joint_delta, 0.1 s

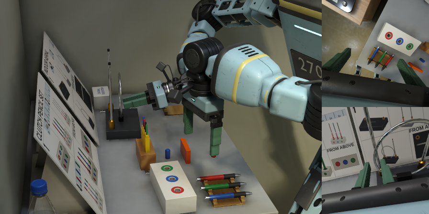R joints 54 77 -77 122 -32 -68 115, 479 -443 122, 92 -32 -23, -33 -94 1, 24. L joints 104 14 -80 90 -96 98 -105, 486 19 211, 0 0 -100, 0 -100 0, 110. Torso joints 455. Base. Camera 1068 978 795, -41 -82 -41, -90 45 0

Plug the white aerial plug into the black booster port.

R483536498557516476492500 L500500500499500500500500 B500500500
